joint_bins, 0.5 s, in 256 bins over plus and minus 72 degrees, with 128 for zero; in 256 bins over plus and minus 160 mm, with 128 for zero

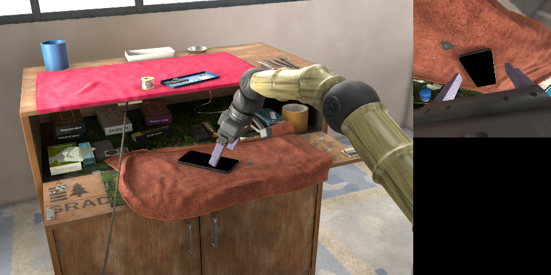R joints -5 59 12 45 5 58 -40, 776 176 48, 27 30 -91, -74 67 0, 98. Torso joints 472. Camera -237 455 555, 89 -21 -40, -24 -97 -3

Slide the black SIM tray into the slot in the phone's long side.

132 107 130 159 130 119 127 228 128
